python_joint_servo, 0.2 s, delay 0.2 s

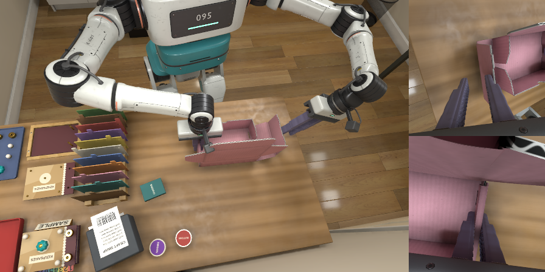R joints 105 30 -108 104 -80 77 -97, 438 -109 29, 1 0 -100, -22 -98 0, 9. L joints 87 47 -78 83 -68 88 -156, 504 188 97, -10 -45 -89, -19 -87 46, 29. Torso joints 262. Base. Camera 709 -229 791, -36 19 -91, 34 94 6
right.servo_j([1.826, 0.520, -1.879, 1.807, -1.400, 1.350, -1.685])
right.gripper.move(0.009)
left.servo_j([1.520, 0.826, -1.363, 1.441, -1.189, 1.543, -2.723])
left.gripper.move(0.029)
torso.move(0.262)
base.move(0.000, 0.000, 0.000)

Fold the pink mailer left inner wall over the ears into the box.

right.servo_j([1.820, 0.521, -1.880, 1.805, -1.401, 1.343, -1.689])
right.gripper.move(0.000)
left.servo_j([1.381, 0.812, -1.301, 1.458, -1.072, 1.406, -2.758])
left.gripper.move(0.060)
